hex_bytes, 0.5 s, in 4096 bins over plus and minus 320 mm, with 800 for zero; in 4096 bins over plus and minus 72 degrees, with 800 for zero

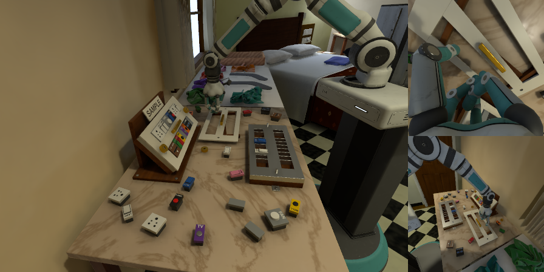R 37 437 1001, 3 100 5, -33 6 -94, 42, tips 0 -59 146, -20 7 91, 9 11 147, -8 11 147, 14 4 118. Base. Camera 1294, -2 51 86, 100 5 0

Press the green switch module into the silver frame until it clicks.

5825ED87E7AE7E046BBBB800800800800800800800800800800800800800800800800800800
